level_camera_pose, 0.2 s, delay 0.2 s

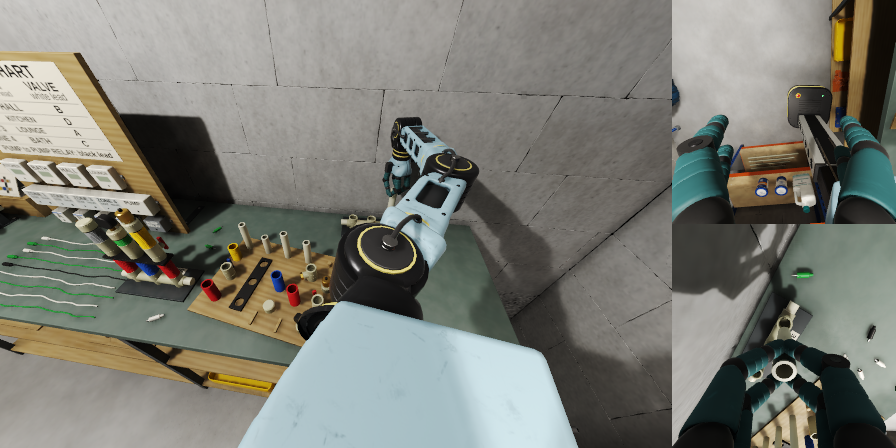R 211 465 675, 1 100 0, 41 0 -91, 0, tips 19 -5 131, 19 6 131, -19 6 131, -19 -5 131. L -301 267 -269, 0 100 0, 27 0 96, 112, tips 19 66 131, 19 -66 131, -19 -66 131, -19 66 131. Base. Head -74 43. Camera 663, 0 68 73, 100 0 0
R553616419501600500541500409000t500500500i500500500m500500500r500500500 L425567183500600500527500596112t500500500i500500500m500500500r500500500 B500500500 E500500

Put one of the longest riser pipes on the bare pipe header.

R555620420500600500541500409000t500511495i500483491m500484491r500515492 E501500
